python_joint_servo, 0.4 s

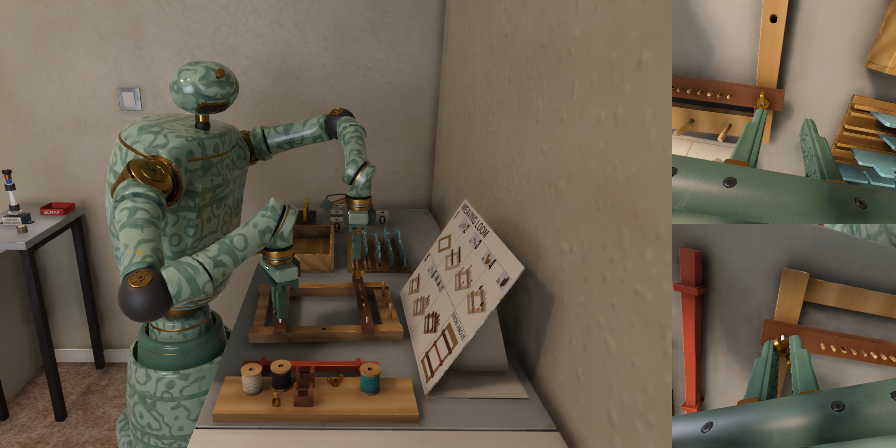R joints 64 54 -51 129 125 -136 -107, 420 -241 75, 0 0 -100, -67 74 0, 13. L joints 122 16 -114 93 131 -84 109, 521 52 112, -1 0 -100, -25 97 1, 35. Torso joints 209. Base. Camera 797 -1134 602, -26 91 -32, 96 27 1
right.servo_j([1.113, 0.938, -0.897, 2.244, 2.183, -2.370, -1.867])
right.gripper.move(0.013)
left.servo_j([2.128, 0.279, -1.992, 1.627, 2.292, -1.471, 1.908])
left.gripper.move(0.035)
torso.move(0.209)
base.move(0.000, 0.000, 0.000)

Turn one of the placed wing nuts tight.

right.servo_j([1.112, 0.939, -0.895, 2.244, 2.183, -2.369, -1.868])
right.gripper.move(0.000)
left.servo_j([2.109, 0.198, -2.014, 1.532, 2.298, -1.435, 2.027])
